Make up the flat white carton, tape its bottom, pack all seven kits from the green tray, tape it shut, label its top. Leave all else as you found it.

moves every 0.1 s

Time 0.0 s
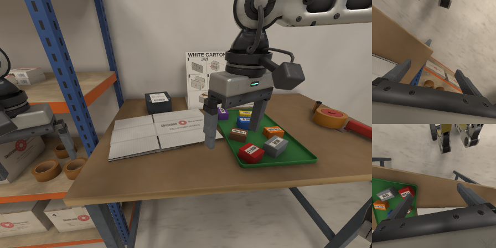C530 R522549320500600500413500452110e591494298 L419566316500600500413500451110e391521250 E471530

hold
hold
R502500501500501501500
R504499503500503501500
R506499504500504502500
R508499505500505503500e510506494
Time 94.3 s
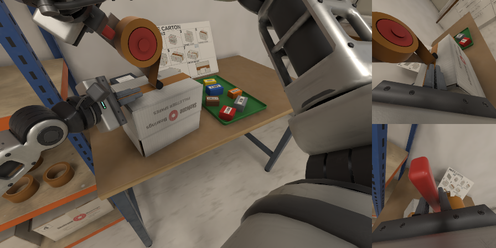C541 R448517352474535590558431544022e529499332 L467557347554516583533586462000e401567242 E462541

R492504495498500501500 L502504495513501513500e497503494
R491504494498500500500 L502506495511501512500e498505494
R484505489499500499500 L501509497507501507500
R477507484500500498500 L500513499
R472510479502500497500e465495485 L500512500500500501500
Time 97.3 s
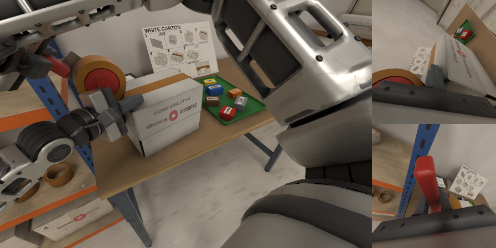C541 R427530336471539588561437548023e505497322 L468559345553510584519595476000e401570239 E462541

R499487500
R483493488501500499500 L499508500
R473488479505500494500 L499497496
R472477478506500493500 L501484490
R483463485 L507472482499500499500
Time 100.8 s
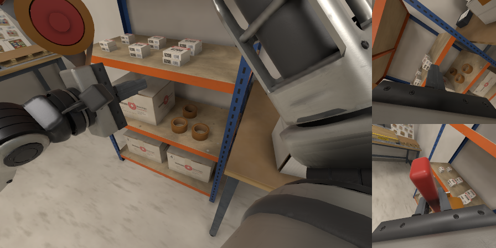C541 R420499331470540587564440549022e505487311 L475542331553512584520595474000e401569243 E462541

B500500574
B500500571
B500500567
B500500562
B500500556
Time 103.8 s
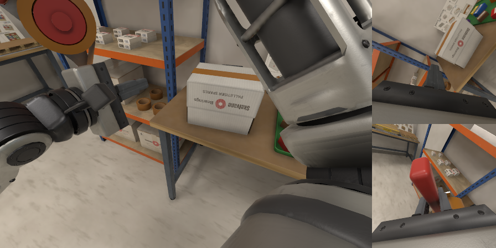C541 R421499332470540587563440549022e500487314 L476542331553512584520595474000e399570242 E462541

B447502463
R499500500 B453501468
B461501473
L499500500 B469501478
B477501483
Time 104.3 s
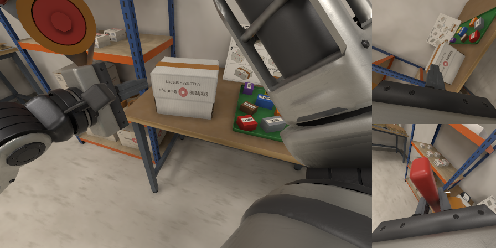C541 R421499332470540587563440549022e502487312 L476542331553512584520595474000e400570241 E462541

R499500500 L498500500 B485500489
B493500496
hold
hold
hold
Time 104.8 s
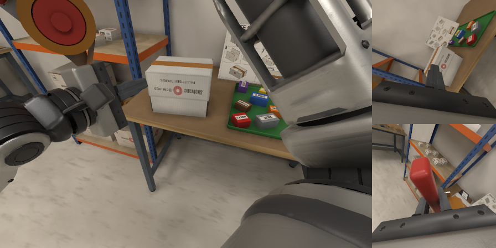C541 R421500332470540587563440549022e503487311 L476542331553512584520595474000e401569240 E462541

hold
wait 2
B501500498
B505500491
B510500481
B516500469
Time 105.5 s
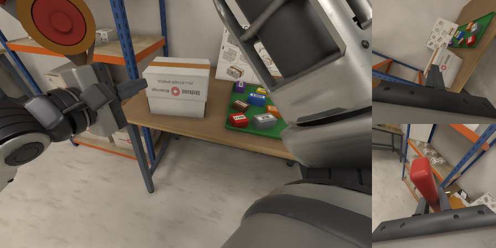C541 R421499332470540587563440549022e503487311 L476542331553512584520595474000e401569241 E462541

R501500501 L501500501 B522499459
B527499450
B531498442
R501499501 B534498435
L501500500 B537497429
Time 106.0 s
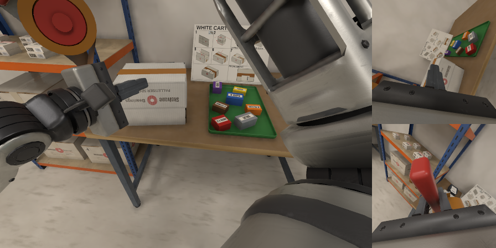C541 R421500332470540587563440549022e503487312 L476542331553512584520595474000e401569241 E462541

B539497425
B541497423
B541497422
B541497422
B540497423
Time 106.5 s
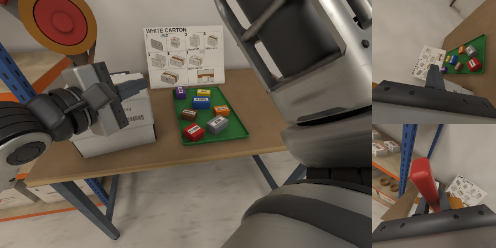C541 R421500332470540587563440549022e504487312 L476542331553512584520595474000e401569241 E462541

B538498427
B535498433
B532498439
B528498447
B523499456
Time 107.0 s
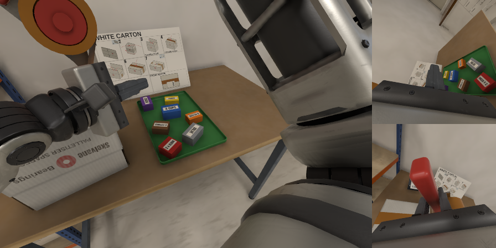C541 R421500332470540587563440549022e503487311 L476542331553512584520595474000e401569240 E462541

R500498498 B518500465
B513500475
L499500499 B507500487
R500499498
hold
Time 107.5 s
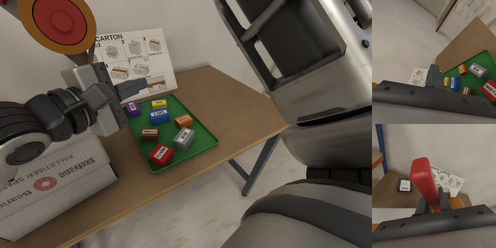C541 R421500332470540587563440549022e503487311 L476542331553512584520595474000e401569240 E462541

hold
L500500500
R500499500
hold
hold
hold
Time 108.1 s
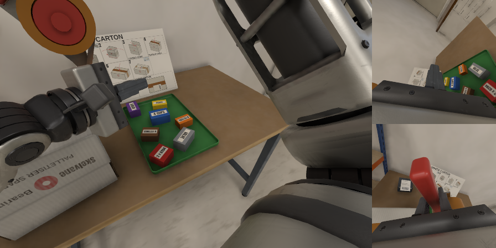C541 R421500332470540587563440549022e503487311 L476542331553512584520595474000e401569240 E462541

R509506507497503505500
R519512516492506511500
R524515521491507514500
R523514520491507514500
R522514518491508513500
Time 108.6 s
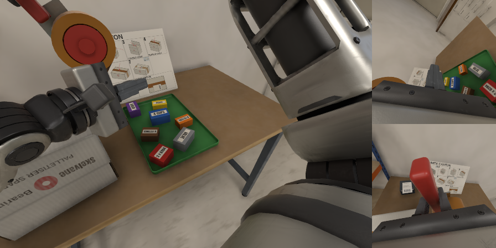C541 R429506339469545584578461549022e512491321 L476542331553512584520595474000e401569240 E462541

R523515519490509512500
R524515519491509512500
R525515520491508513500
R525515520491508513500
R525515519491509512500
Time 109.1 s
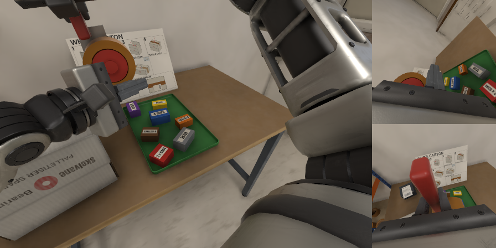C541 R442515350470552580591492540022e525499331 L476542331553512584520595474000e401569240 E462541

R525515519491510512500
R525515519490510512500
R526515520490510512500
R526515519491510512500
R526515519491510512500e531516506
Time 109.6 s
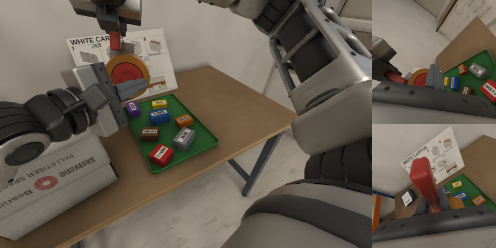C541 R458524362471560574595523519022e540509337 L476542331553512584520595474000e401569240 E462541

R526515519490510512500e531513503
R527515518490511512500
R527515518490511512500
R527515518491511512500
R527515518491511511500
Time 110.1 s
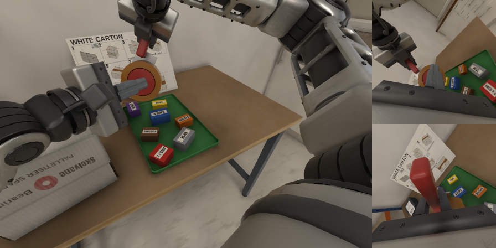C541 R472533372471566569589546494022e556517338 L476542331553512584520595474000e401569240 E462541

R528515517490511511500
R528514517490512512500
R528515517491512512500
R527515517491512511500
R527514516490512511500
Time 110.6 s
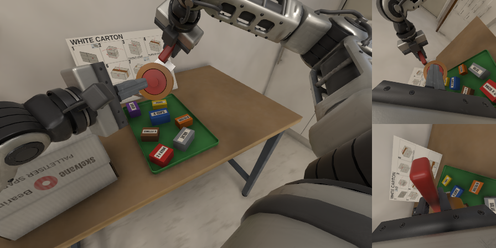C541 R487542382471571564573560466022e570525335 L476542331553512584520595474000e401569240 E462541

R528514515490512512500
R529514515491513511500
R528514515491513511500
R527514515491513511500
R528514514491513511500
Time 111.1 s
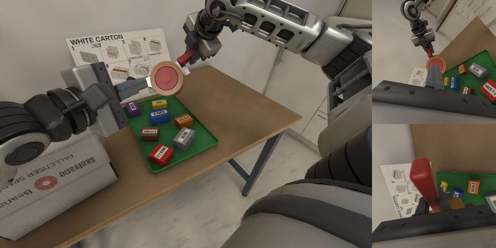C541 R503550390470576558548565441022e581530330 L476542331553512584520595474000e401569240 E462541

R528513513491513511500
R527513513491513511500
R527512513491513510500
R527513512491514510500
R527512511492514510500
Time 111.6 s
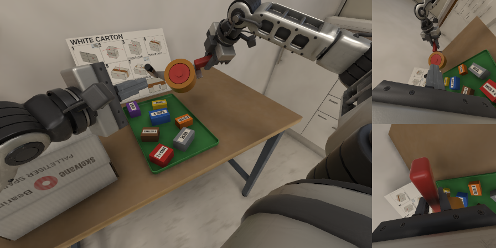C541 R516557397470579554522560423022e588532324 L476542331553512584520595474000e401569240 E462541

R527512511492514510500
R527512511491514510500
R525512510491514510500
R525511509492514510500
R525511508492514510500
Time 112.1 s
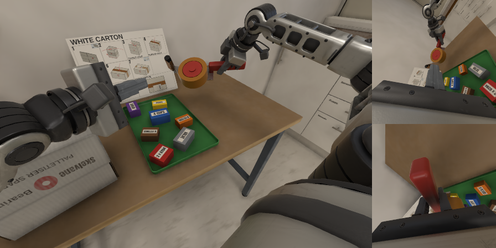C541 R531565402470582549490549413022e592533321 L476542331553512584520595474000e401569240 E462541

R525511508492514510500
R524511508492514510500
R524510507492514509500
R523509507492515509500
R522510506492515509500
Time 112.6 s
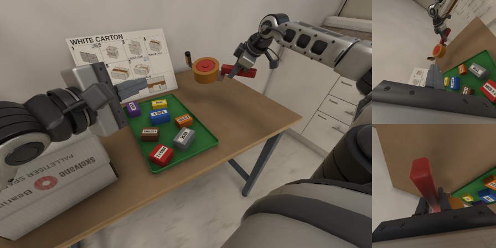C541 R545572407470584544456529415022e594534319 L476542331553512584520595474000e401569240 E462541

R521510505492515509500
R521509505493515509500
R520508505493515509500
R520509504493514509500
R519509503493514509500
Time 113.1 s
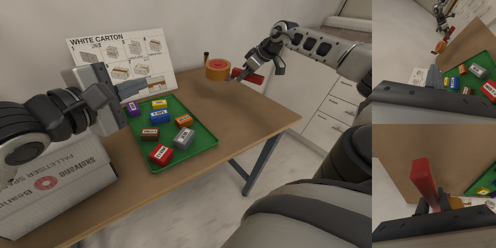C541 R557578410469586540431508428022e594534319 L476542331553512584520595474000e401569240 E462541

R523511504494512507500
R528515505496509506500
R533523505498505504500
R535530504
R522536502
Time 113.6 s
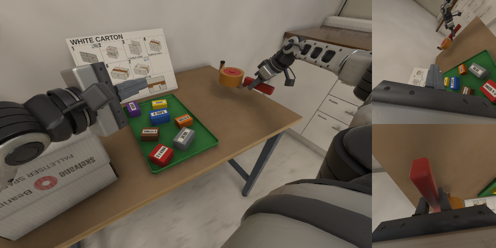C541 R573591412468587538423499436022e593536319 L476542331553512584520595474000e401569240 E462541

R508538501
R500534500
R499526500
R500517500
R499512499500500500510e498500503
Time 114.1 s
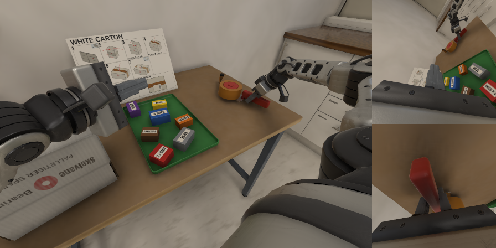C541 R574607412468587538423500436022e591539322 L476542331553512584520595474000e401569240 E462541

R500505500500501500506e499497501
hold
hold
R500501499500499500528
hold
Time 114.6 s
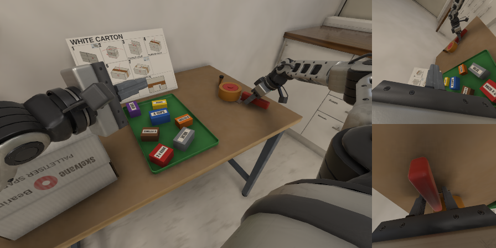C541 R573607412468587538423500436053e590538322 L476542331553512584520595474000e401569241 E462541

hold
hold
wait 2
R504483495
R508466490
R510459488
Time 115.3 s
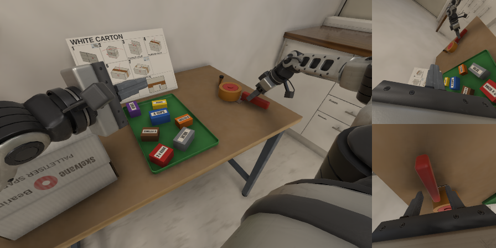C541 R576598410468587539423500436056e594536319 L476542331553512584520595474000e401569241 E462541

R508464490
R505478493500500500500
R502491497
R500497499
R500499500
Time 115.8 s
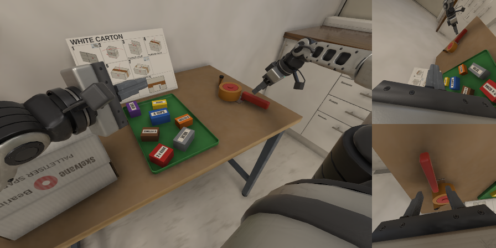C541 R577589407468587539423500436056e598535314 L476542331553512584520595474000e401569241 E462541

hold
hold
E502500
E517500
E546500
E581500
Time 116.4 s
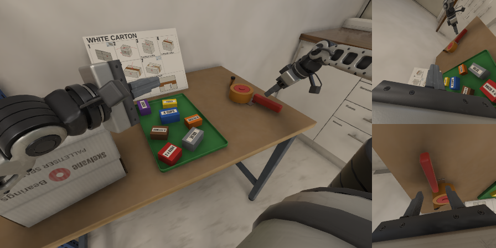C541 R596589397473587542416500445056e606535303 L486542333562512578517595472000e403569251 E468541

E610500
E625500
E623500
E604500
E571500
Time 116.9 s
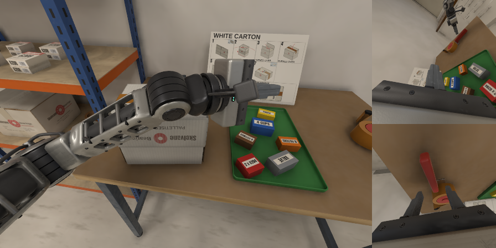C541 R674589310502587550400500503056e628535227 L547542321595512528497595468000e431569302 E503541

hold
hold
hold
hold
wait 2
R499500501500499500500 L498499500
